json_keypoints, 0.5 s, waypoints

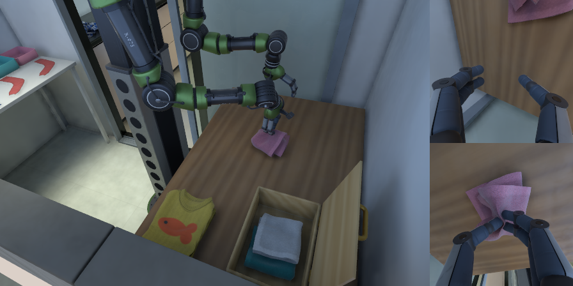R 424 88 89, 0 6 -100, -17 -98 -6, 0, tips 0 -7 142, 12 9 145, -12 8 145. L 413 274 138, 53 -1 -85, -85 0 -53, 59, tips 0 39 146, 12 -38 147, -12 -37 147. Base. Camera 659 -713 813, -39 61 -69, 87 48 -7
{"right": {"points": [423.7, 80.4, 209.2, 425.4, 97.6, 90.0, 422.0, 77.9, 88.8], "thumb": [0.0, -6.6, 141.9], "index": [11.5, 9.0, 145.1], "middle": [-11.5, 8.5, 144.9]}, "left": {"points": [349.8, 274.3, 240.0, 379.4, 273.7, 117.1, 446.8, 273.6, 159.0], "thumb": [0.0, 38.8, 145.8], "index": [11.5, -37.9, 146.6], "middle": [-11.5, -37.4, 146.8]}, "base": [0.0, 0.0, 0.000]}

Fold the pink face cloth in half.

{"right": {"points": [426.7, 30.7, 226.8, 426.6, 64.1, 111.1, 425.9, 44.5, 107.2], "thumb": [0.0, 10.3, 132.8], "index": [11.5, -6.5, 138.0], "middle": [-11.5, -5.7, 138.5]}, "left": {"points": [349.8, 274.1, 240.0, 379.2, 273.6, 117.0, 447.0, 273.5, 159.1], "thumb": [0.0, 38.6, 145.8], "index": [11.5, -38.3, 146.7], "middle": [-11.5, -37.3, 146.9]}, "base": [-0.1, 0.0, 0.000]}
